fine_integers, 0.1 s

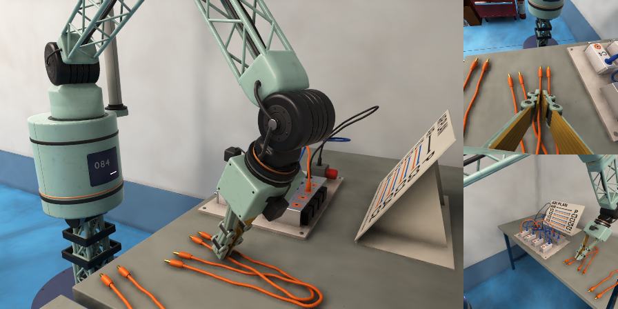R 762 -217 827, -47 16 -87, 33 94 0, 4. Base. Camera 1077 -735 1208, -48 83 -29, 87 50 0
76154,-21678,82731,-4384,-25852,-1168,431,0,0,0

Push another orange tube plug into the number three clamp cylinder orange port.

76203,-21765,83331,-4317,-25555,-1285,0,6,-8,-4
